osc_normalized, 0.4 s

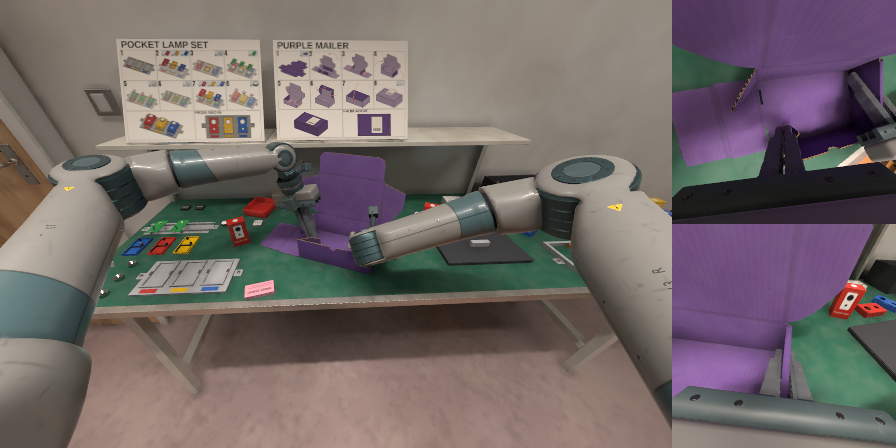R 723 -9 24, 80 -11 -58, -15 -99 -1, 9. L 674 197 59, 1 -27 -96, -14 -95 26, 4. Base. Camera 140 18 492, 81 16 -57, 19 -98 0

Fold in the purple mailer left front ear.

[0.000, 0.000, 0.000, 0.000, 0.000, 0.000, 0.88, 0.154, 0.370, 0.135, -0.052, -0.322, 0.087, 0.89, 0.000, 0.000, 0.000]
